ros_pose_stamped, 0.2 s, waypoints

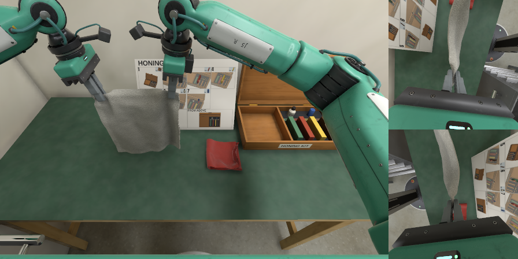R 550 65 1112, -1 17 -99, 100 1 -1, 4. L 545 265 1106, -1 -17 -98, -100 -1 1, 7. Base. Head 0 48. Camera 134 2 1428, 66 0 -75, 0 -100 0
right_pose: {position: {x: 0.5498, y: 0.0651, z: 1.1119}, orientation: {x: -0.700, y: -0.710, z: -0.056, w: 0.062}}
right_gripper: {position: 0.0041}
left_pose: {position: {x: 0.5450, y: 0.2653, z: 1.1063}, orientation: {x: 0.709, y: -0.700, z: 0.058, w: 0.066}}
left_gripper: {position: 0.0067}
base: {forward: 0.0000, left: 0.0000, turn_left: 0.000}
head: {pan: 0.000, tilt: 0.846}

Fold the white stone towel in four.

right_pose: {position: {x: 0.5498, y: 0.0652, z: 1.1119}, orientation: {x: -0.699, y: -0.710, z: -0.056, w: 0.062}}
right_gripper: {position: 0.0000}
left_pose: {position: {x: 0.5450, y: 0.2652, z: 1.1063}, orientation: {x: 0.709, y: -0.700, z: 0.058, w: 0.065}}
left_gripper: {position: 0.0077}
base: {forward: 0.0000, left: 0.0001, turn_left: 0.000}
